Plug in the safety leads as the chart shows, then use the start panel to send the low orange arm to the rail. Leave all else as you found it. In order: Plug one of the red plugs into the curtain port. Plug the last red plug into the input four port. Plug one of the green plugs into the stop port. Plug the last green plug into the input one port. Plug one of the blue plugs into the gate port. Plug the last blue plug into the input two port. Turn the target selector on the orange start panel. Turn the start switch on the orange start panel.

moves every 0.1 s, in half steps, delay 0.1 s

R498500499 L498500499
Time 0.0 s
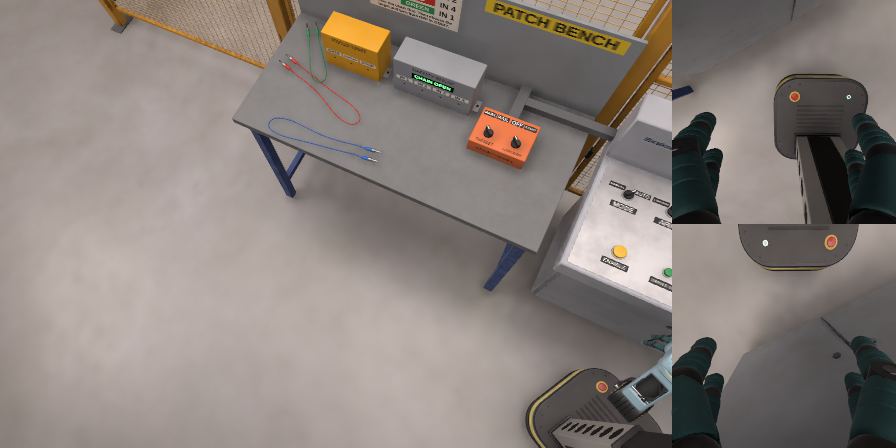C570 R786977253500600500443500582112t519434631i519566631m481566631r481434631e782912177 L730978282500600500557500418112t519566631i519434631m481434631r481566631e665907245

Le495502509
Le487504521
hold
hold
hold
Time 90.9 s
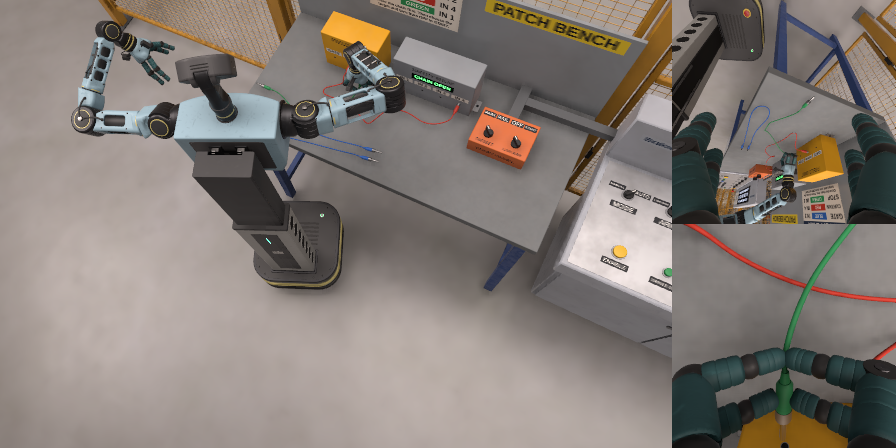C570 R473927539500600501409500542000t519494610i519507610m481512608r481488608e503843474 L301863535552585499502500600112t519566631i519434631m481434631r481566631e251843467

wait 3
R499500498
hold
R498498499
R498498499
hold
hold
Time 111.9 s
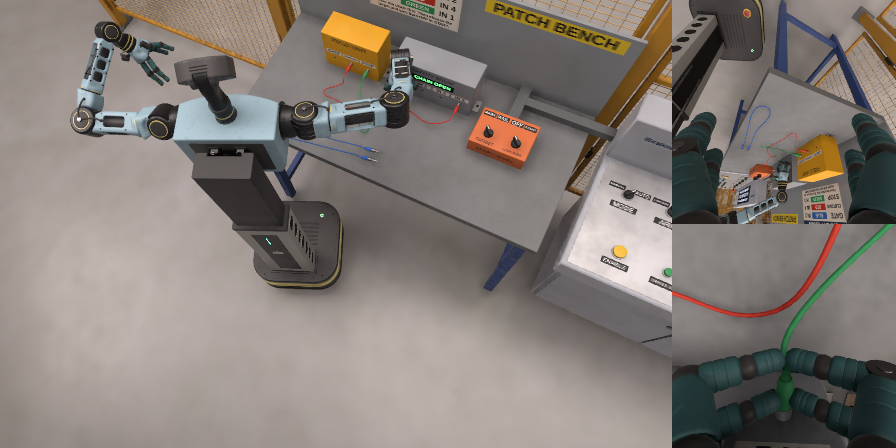C570 R513927530501600502409500541000t519494609i519508609m481511609r481490608e506842460 L300863535552585499502500600112t519566631i519434631m481434631r481566631e251842467

R497500489
hold
hold
hold
hold
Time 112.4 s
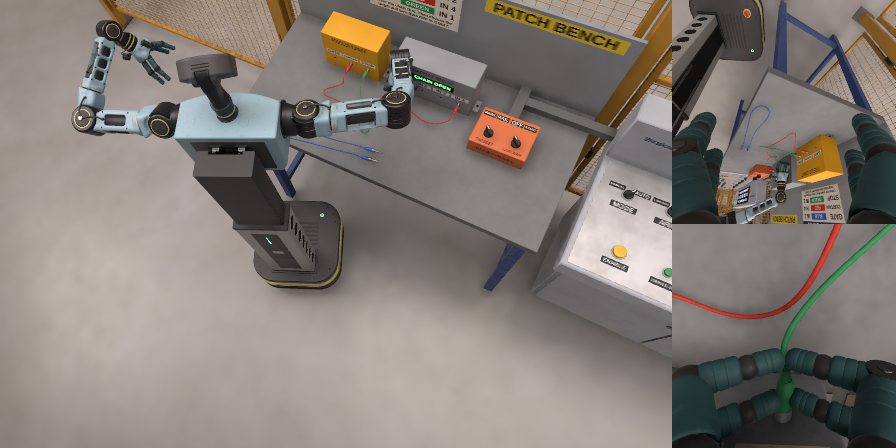C570 R513927530501600502409500541000t519494609i519508609m481511609r481490607e506841458 L301863536552585499502500600112t519566631i519434631m481434631r481566631e251843467

R500498494t500510492i500485487m500485488r500513490
Rt500504495i500491492m500491492r500507494
Rt500492499i500505498m500503498r500496499
R499496491t500486500i500514500m500512500r500487501
R497486489t500483502i500517501m500513501r500486502
R495472488500502500500t500493501i500508501m500506501r500494502
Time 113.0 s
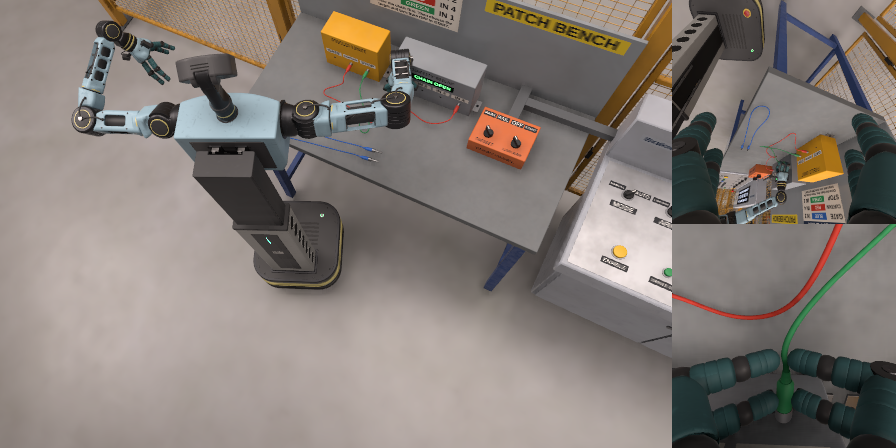C570 R513927529501600502409500541009t519487608i519513608m481515608r481486607e506841458 L301863535552585499502500600112t519566631i519434631m481434631r481566631e251843467

R489460480500510500500t500491503i500510503m500509503r500491504
R481452467499520502500t500483514i500520517m500519517r500480517
R470450449499534502500t500472521i500530522m500530522r500470522e496496436
R457452437499548502500t500478517e495500427
R440458436498562501500e491502434
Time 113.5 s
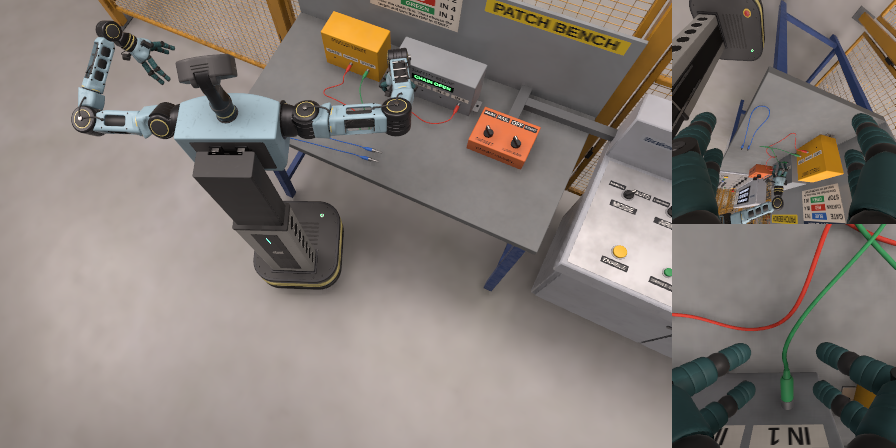C570 R510918524501600502414500551060t519461623i519538623m481538624r481462624e506840450 L301863535552585499502500600112t519566631i519434631m481434631r481566631e251843467

R428462447497568503500t500494502e492500450
R419466469497568503500r500498500e495502475
R421472486499562504500t500498500i500501500r500499500
R432478498499548504500
R449484501499534504500
